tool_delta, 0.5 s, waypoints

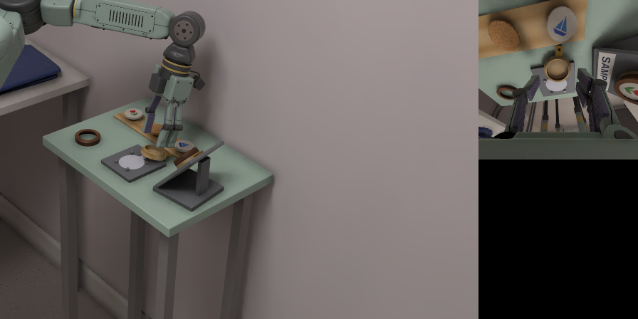R -89 940 1516, -20 96 -21, 60 -5 -80, 66. Camera 1008, 6 55 84, 99 -10 0

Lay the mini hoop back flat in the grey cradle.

R508498527
